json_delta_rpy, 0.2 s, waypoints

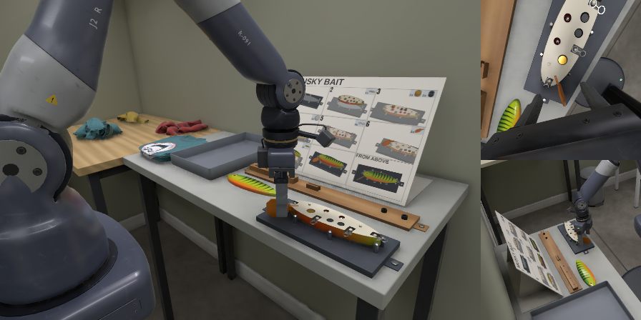R 449 -90 51, 0 1 -100, -75 -66 0, 76. Base. Camera 40 -438 332, 62 71 -33, 74 -67 -6

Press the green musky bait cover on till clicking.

{"arm": {"position": {"x": -0.4, "y": -0.7, "z": 8.5}, "rotation": {"roll": -0.3, "pitch": -0.3, "yaw": 0.2}}, "base": {"forward": 0.0, "left": 0.3, "turn_left": 0.0}}
